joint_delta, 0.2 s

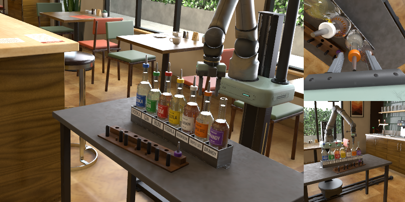R joints -20 25 4 110 -2 45 -28, 481 184 274, 0 0 -100, -79 61 0, 55. Torso joints 587. Base. Camera 1641 1233 749, -60 -73 -32, -78 62 6

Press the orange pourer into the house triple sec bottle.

R500497500497500505500504 B500500500
